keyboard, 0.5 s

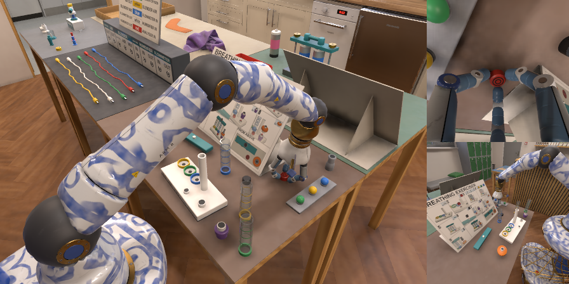R 198 640 653, -11 98 15, -67 -19 72, 28, tips 0 -22 146, 18 11 145, -19 11 145. Base. Camera 658, -2 61 79, 100 3 0

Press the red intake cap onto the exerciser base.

> d1 f2 w1 k4 l2 z5 thumb 0 -3 1 index 2 1 1 middle -2 1 1
